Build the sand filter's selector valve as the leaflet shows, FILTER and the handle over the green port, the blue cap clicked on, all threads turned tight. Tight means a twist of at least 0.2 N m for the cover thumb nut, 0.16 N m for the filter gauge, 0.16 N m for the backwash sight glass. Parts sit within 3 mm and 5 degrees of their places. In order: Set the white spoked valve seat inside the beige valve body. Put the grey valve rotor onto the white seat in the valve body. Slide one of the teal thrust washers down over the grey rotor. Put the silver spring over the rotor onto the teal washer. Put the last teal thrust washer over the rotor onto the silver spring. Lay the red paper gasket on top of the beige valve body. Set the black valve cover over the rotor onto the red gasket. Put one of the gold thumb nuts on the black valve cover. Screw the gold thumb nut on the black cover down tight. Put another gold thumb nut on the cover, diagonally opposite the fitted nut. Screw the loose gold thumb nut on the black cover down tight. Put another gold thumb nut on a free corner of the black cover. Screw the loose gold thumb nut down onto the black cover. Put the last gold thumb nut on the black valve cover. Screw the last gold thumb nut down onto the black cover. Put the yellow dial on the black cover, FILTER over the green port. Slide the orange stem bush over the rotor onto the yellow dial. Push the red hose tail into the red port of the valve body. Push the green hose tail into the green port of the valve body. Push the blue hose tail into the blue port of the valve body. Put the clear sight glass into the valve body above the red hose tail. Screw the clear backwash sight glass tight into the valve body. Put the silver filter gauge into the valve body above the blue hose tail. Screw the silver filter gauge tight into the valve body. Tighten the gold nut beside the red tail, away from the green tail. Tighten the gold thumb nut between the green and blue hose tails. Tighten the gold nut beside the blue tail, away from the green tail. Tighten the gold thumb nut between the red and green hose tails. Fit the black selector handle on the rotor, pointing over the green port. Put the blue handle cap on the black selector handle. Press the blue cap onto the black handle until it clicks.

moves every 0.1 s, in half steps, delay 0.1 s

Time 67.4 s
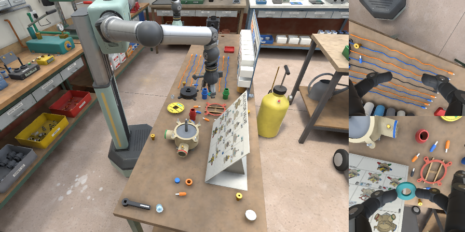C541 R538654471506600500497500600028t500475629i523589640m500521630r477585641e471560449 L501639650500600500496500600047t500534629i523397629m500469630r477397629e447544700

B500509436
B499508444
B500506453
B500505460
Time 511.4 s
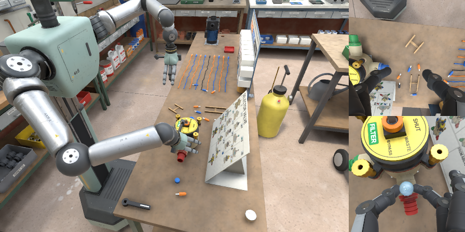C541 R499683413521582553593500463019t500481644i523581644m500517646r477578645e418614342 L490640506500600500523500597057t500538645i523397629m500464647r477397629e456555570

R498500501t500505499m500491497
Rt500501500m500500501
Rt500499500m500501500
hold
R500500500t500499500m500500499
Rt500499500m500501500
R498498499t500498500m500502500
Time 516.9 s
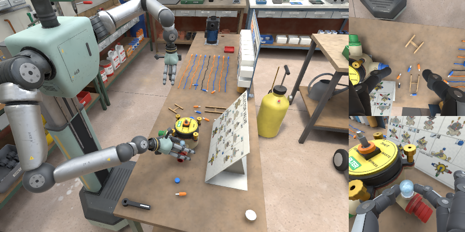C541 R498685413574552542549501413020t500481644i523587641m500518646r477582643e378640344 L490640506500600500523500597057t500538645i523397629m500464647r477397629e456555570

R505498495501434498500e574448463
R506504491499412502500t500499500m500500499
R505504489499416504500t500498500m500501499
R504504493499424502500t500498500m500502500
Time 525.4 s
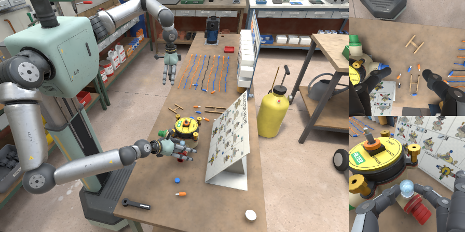C541 R498685413570552549557500418019t500481644i523589640m500518646r477589640e382637342 L490640506500600500523500597057t500538645i523397629m500464647r477397629e456555570

R496498499500510500500t500499500m500500499r500504497
hold
R498498499t500499499i500500501m500501499r500502499
Rm500501500
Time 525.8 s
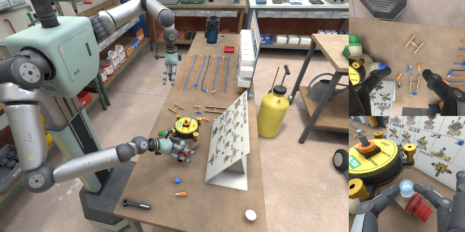C541 R498685413574552543551500414022t500479645i523591639m500519646r477593637e378640344 L490640506500600500523500597057t500538645i523397629m500464647r477397629e456555569

Rt500498499i500500501m500502500
R500498500501490498500m500501500
R505498497500452500500t500499500
R506498491500418500500i500503498m500501500r500501499
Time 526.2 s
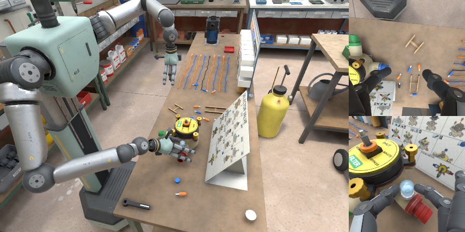C541 R498685414571551549557500418026t500477644i523589640m500521646r477594637e379639344 L490640506500600500523500597057t500538645i523397629m500464647r477397629e456555569

R507498489499416502500r500502499
R506498493501426502500t500499501i500508495r500505496
R505496497501430502500i500511491m500500501r500508493
R502494499499438502500t500503501m500496501
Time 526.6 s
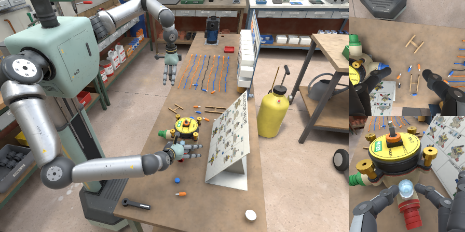C541 R499685413532551580593501462027t500477644i523595636m500522646r477596635e401628341 L490640506500600500523500597057t500538645i523397629m500464647r477397629e457555569

R502494499499450502500e635418560
R501494496498468501500t500501500m500498499
R499494496498488499500t500504499i500502498m500493498r500503497
R491500502500514500500t500509497i500499501m500487495r500499500
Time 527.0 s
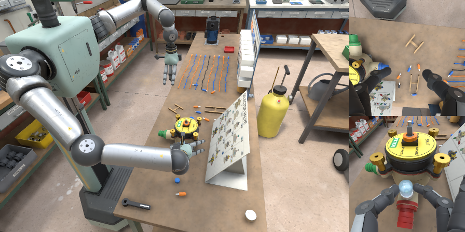C541 R500684412506551586600502492023t500478645i523600632m500519647r477599633e426614350 L490640506500600500523500597057t500538645i523397629m500464647r477397629e456555570

R489500503500536500500t500512496i500495504m500484494r500496503e406554447
R490498499500548500500i500493505r500495504
R490498499500552500500i500493505m500484494r500496503
R491500504501560498500i500493505m500484494r500497502
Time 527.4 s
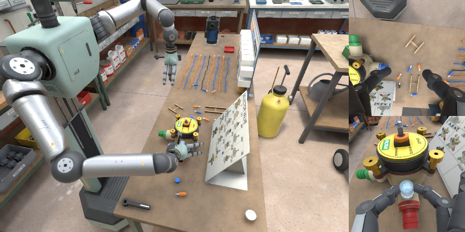C541 R499684413527551581594502467019t500480644i523594636m500517646r477592638e411622342 L490640506500600500523500597057t500538645i523397629m500464647r477397629e456555570

R490500508501576498500i500493504
R488498507501586498500i500493504
R490498506502574499500
R493498504502554501500t500507498i500497502m500488496r500501499
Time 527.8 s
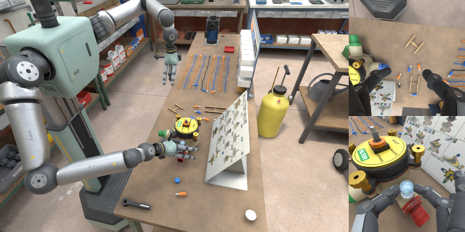C541 R498685413566552555564500423019t500481644i523586641m500518646r477587641e385635340 L490639506500600500523500597057t500538645i523397629m500464647r477397629e456555570

R495498503500530500500t500502499i500501500m500496498r500501499
R498498499500504500500t500499500i500503499m500500499r500501499
R503498497501458498500m500500499
R506500493500420500500t500499500i500501499m500500499
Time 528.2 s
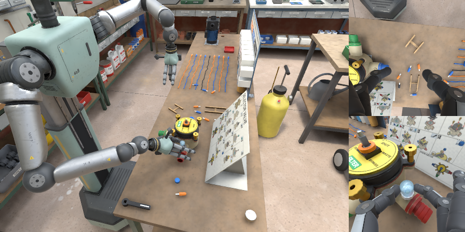C541 R498685414572552547554500416022t500480644i523587641m500520646r477583644e378640344 L490640506500600500523500597057t500538645i523397629m500464647r477397629e457555569

R505498489501414502500t500498500m500499500
R506498491501422502500t500497500m500501500
R505496495499428502500t500499501i500516488m500501501r500516489
R504494499499438502500t500500501r500520485
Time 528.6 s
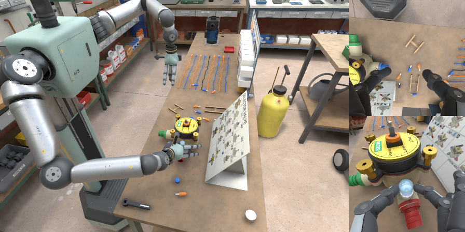C541 R499685413533551580592501461025t500477645i523587641m500520646r477583644e400628341 L490640506500600500523500597057t500538645i523397629m500464647r477397629e457555569

R502494501499448502500t500504499i500511491m500494499r500517487e640420559
R502494499500466500500t500501500i500505496m500499500r500510491
R501494496498486499500t500501500m500499500
R492500500499510502500t500505498i500501500m500494498r500504496e473510483
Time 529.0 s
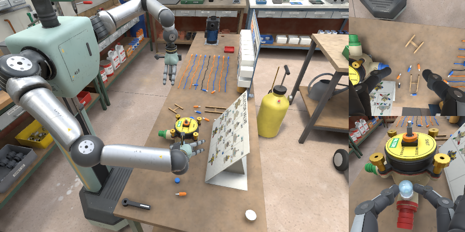C541 R499684413506550586600502492023t500478645i523601630m500518646r477597634e425614350 L490640506500600500523500597057t500538645i523397629m500464647r477397629e456555570

R489500501500534500500t500510497i500495505m500488496r500501499
R490498499501548498500t500512496m500485494r500497502
R490496499500552500500t500509497i500492507m500484494r500495503
R491498502500558500500t500509497i500494505r500496503
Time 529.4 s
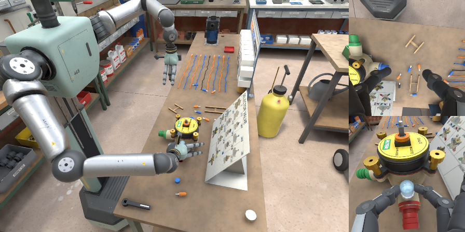C541 R499685413527551582595502468020t500481644i523598633m500518646r477594637e411622342 L490640506500600500523500597057t500538645i523397629m500464647r477397629e456555570

R491498504501574498500i500494505m500483493r500498501
R490498506501586498500i500494504
R490496506501576498500m500484494r500501499
R491496502502556499500t500507498m500487495
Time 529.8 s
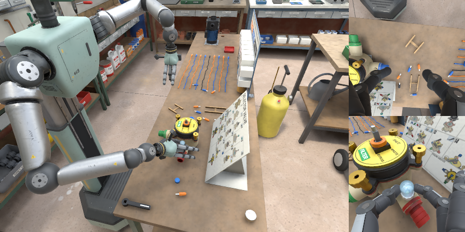C541 R498685413565552556565500424019t500481644i523589640m500518646r477586642e386635340 L490640506500600500523500597057t500538645i523397629m500464647r477397629e456555570

R496498501502532499500t500502499i500503498m500495498r500502499
R496496499500508500500t500499500i500506496m500500499
R501496496498464499500
R506498491500422500500t500499500m500500499
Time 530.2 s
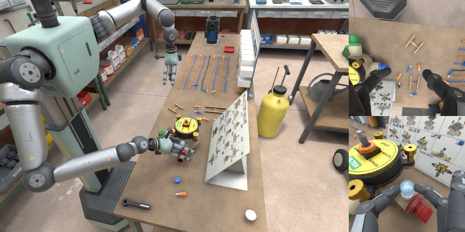C541 R498685414572552546554500416023t500480644i523588641m500521647r477586642e378640344 L490640506500600500523500597057t500538645i523397629m500464647r477397629e457555569

R507500489501412502500t500498500m500499500
R506498491501420502500t500497500i500503498m500502500r500501499
R505498495499428502500i500510492m500501501r500509494
R505496497499438502500t500503499i500512490m500496499r500515488
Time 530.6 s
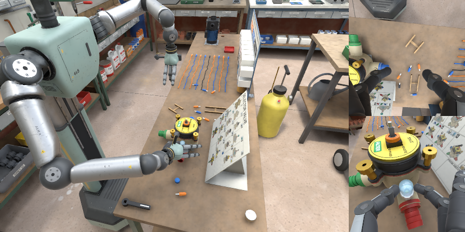C541 R499685413534551579592501460025t500478645i523590639m500521646r477587641e400629341 L490640506500600500523500597057t500538645i523397629m500464647r477397629e457555569

R504494499501446502500t500508498i500508494m500489497r500512491e642414559
R502494499500464500500t500499500m500501500r500508493
R501492496498484499500t500498501i500506495m500501501r500507494
R494496500498508499500t500503499i500504497m500496499r500506495
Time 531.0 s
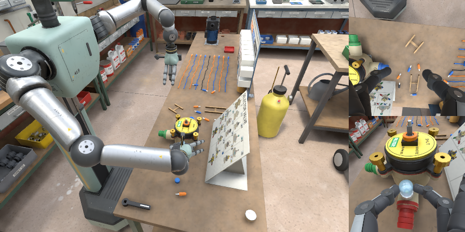C541 R500684413506550586600502492023t500478644i523599633m500518646r477596635e425614350 L490640506500600500523500597057t500538645i523397629m500464647r477397629e456555570

R489500501500532500500t500508498i500499500m500489497r500502498e417548452
R488500499500548500500t500511496i500494505m500484494r500497502
R490496499500552500500t500509497i500494505r500493506
R491498502501556498500t500509498i500494505m500484494r500494505
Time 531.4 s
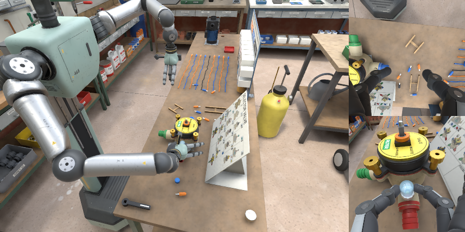C541 R499684413526551582595502469020t500481644i523598633m500518646r477597634e412621343 L490640506500600500523500597057t500538645i523397629m500464647r477397629e456555570

R491500504501572498500t500508498i500494505r500493505
R488498505501586498500i500493505r500494504
R488496505502578499500
R491496504502560499500t500507498i500498502m500487495r500497502
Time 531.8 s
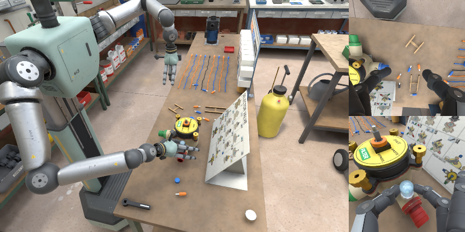C541 R498685413564552556566500425019t500481644i523590639m500518646r477589640e387634340 L490640506500600500523500597057t500538645i523397629m500464647r477397629e456555570

R495498503500534500500t500503499i500503498m500494498r500501500
R496498499500514500500t500499500i500505496m500499500r500502499
Rm500500499
Rt500499500m500500499
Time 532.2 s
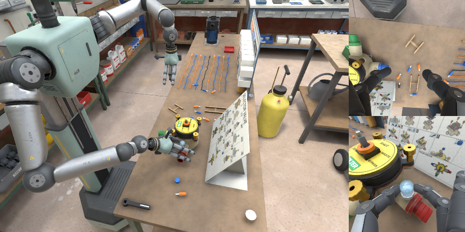C541 R498685413574552542549500413021t500480645i523591639m500519647r477590639e378640344 L490640506500600500523500597057t500538645i523397629m500464647r477397629e456555569

Rt500499499m500501499
Rt500498500m500502500
R498498499500498500500
R502498499501464498500t500499500
R505500495500422500500i500505496m500502500r500504497
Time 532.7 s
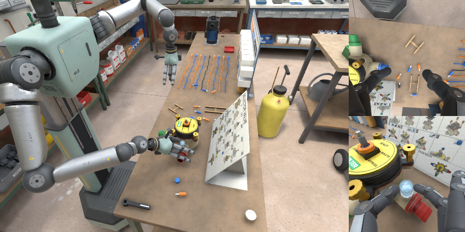C541 R498685413574552542549500413025t500478644i523588641m500520646r477591639e378640344 L490640506500600500523500597057t500538645i523397629m500464647r477397629e456555569

R507500489499412502500i500505497
R507498489501420502500i500511492r500507495
R503498495501426502500i500515488r500511491
R503494497499434502500t500503500m500497500
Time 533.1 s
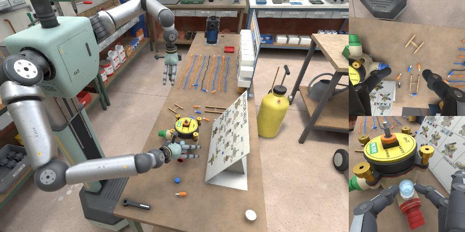C541 R499685413540551576588501453027t500477644i523590639m500522646r477593637e399629341 L490640506500600500523500597057t500538645i523397629m500464647r477397629e457555569

R502494501499444502500t500504500m500496500
R502492499500462500500e610428553
R503492497498482499500t500501500i500503497r500500499e555452529
R494498498498508501500t500504499i500501499m500493498r500498501e487504486
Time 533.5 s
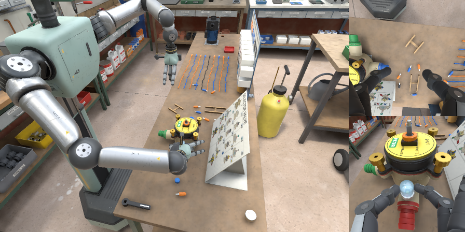C541 R499684413507550586600502491023t500479645i523599632m500520646r477602629e425615350 L490640506500600500523500597057t500538645i523397629m500464647r477397629e456555570

R489500501500532500500t500508497i500498502m500488495r500495504
R488498499501546498500t500510497i500495504m500487495r500494505
R490498499500550500500t500510497i500494505m500484494r500494505
R492498500500554500500t500508497i500494505r500494505
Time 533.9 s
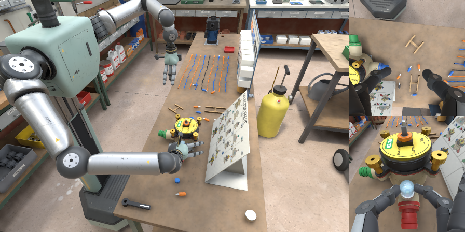C541 R499685413522551583596501473020t500481644i523597634m500519646r477598632e412621343 L490640506500600500523500597057t500538645i523397629m500464647r477397629e456555570

R491498504501570498500i500495504r500493505
R490498506501586498500i500496503r500493504e373562504
R488496505502580499500r500493504e396560525
R491496504502562499500t500508498m500486495r500494503e431552536
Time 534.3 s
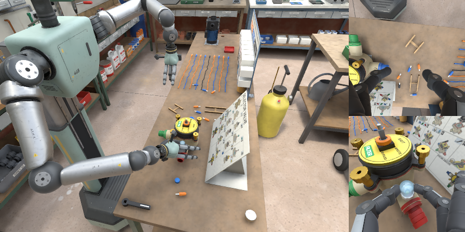C541 R498685413559552562572500431019t500481644i523591639m500518646r477591638e387634340 L490640506500600500523500597057t500538645i523397629m500464647r477397629e456555570

R493498502500536500500t500503499i500501500m500493498r500500501e464532528
Rt500499500m500499500r500504498
R501498496501472498500m500500499
R504500493501426498500m500500499
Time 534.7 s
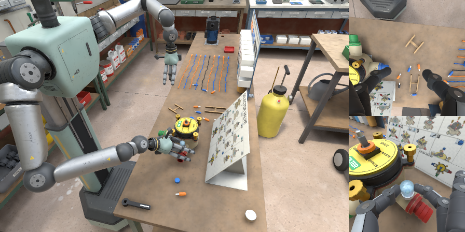C541 R498685414574552542549500413021t500480644i523590640m500519647r477589640e378641345 L490640506500600500523500597057t500538645i523397629m500464647r477397629e456555569

R507498489499412502500t500499500m500500499
R506498491501420504500t500498500m500501500
R505498495501428502500t500498501i500504497r500506496
R505496497500436500500i500513489m500497501r500512491
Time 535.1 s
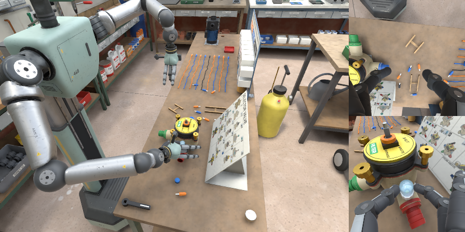C541 R498685413541551575588501452024t500479644i523589640m500520646r477591638e398630341 L490640506500600500523500597057t500538645i523397629m500464647r477397629e457555569

R504494499500442500500t500503499i500512490m500495499r500509493e646416557
R502492499499458502500t500508497i500508494m500489496r500502499
R501492496498480501500t500512496i500501499m500484494r500495504e564452533
R494498500498504499500i500496503m500486495r500494505e494500490
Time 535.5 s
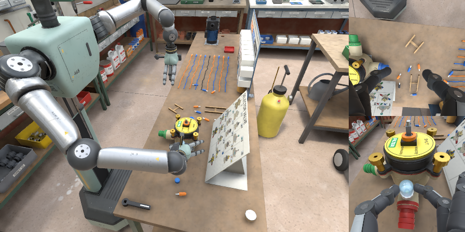C541 R499684413507550586600502490021t500479644i523596635m500518646r477600631e425615350 L490640506500600500523500597057t500538645i523397629m500464647r477397629e456555570

R489498501500528500500i500494504r500492506e426544458
R489498501500546500500i500493505e393564450
R490498499500550500500i500493504r500496503
R491498502501554498500i500493504m500485494r500496502
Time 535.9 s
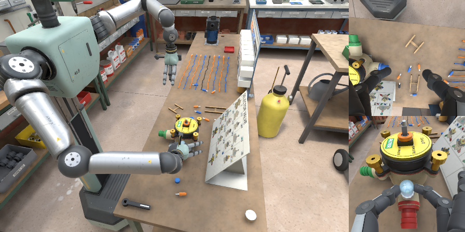C541 R499685413521551583597502475019t500481644i523592638m500518646r477592638e413621343 L490640506500600500523500597057t500538645i523397629m500464647r477397629e456555570

R490500506501570498500
R490498508501586498500i500494503
R490496508502580499500i500494503r500495503
R493496504502562499500t500508498m500486495r500494503
